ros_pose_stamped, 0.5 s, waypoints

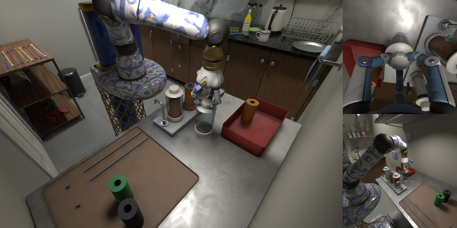R 558 -3 179, -1 0 -100, -94 33 1, 34, tips 0 -25 145, 21 12 145, -22 12 145. Base. Camera 818 -453 582, -53 52 -67, 73 69 -4
pose: {position: {x: 0.5576, y: -0.0030, z: 0.1794}, orientation: {x: 0.577, y: -0.816, z: -0.003, w: 0.001}}
gripper: {position: 0.0336}
thumb: {thumb_x: 0.0000, thumb_y: -0.0250, thumb_z: 0.1454}
index: {index_x: 0.0210, index_y: 0.0117, index_z: 0.1452}
middle: {middle_x: -0.0224, middle_y: 0.0121, middle_z: 0.1453}
base: {forward: 0.0000, left: 0.0000, turn_left: 0.000}

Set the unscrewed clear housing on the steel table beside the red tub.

pose: {position: {x: 0.5574, y: -0.0028, z: 0.1585}, orientation: {x: 0.564, y: -0.826, z: -0.001, w: -0.001}}
gripper: {position: 0.0189}
thumb: {thumb_x: 0.0000, thumb_y: 0.0042, thumb_z: 0.1294}
index: {index_x: -0.0115, index_y: -0.0083, index_z: 0.1217}
middle: {middle_x: 0.0108, middle_y: -0.0096, middle_z: 0.1212}
base: {forward: -0.0001, left: 0.0001, turn_left: 0.000}
